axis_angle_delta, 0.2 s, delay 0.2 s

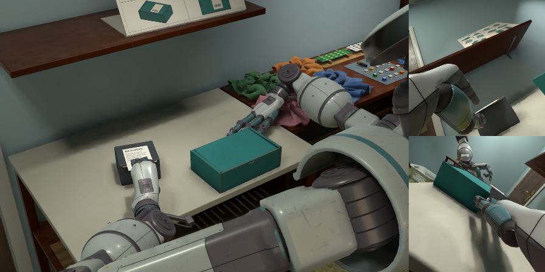R 836 -238 773, -3 32 -95, -9 94 32, 35, tips 73 128 92, 38 177 119, 6 189 125. L 752 251 885, 83 -27 -50, -47 15 -87, 11, tips 22 -36 153, 23 -81 155, 9 -54 93. Base. Camera -320 765 1732, 71 -48 -52, -57 -82 -2

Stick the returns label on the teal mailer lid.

right position: 0.0 0.0 -0.1; gripper: 3.5; thumb: 0.0 0.0 0.0; index: 0.0 0.0 0.0; middle: 0.0 0.0 0.1
left position: 1.6 -0.5 -0.5; rotation: 0.08 0.71 0.70 0.1; gripper: 1.1; thumb: 0.0 0.0 0.0; index: 0.0 0.0 0.0; middle: 0.0 0.0 0.0
base: 0.0 0.0 0.0
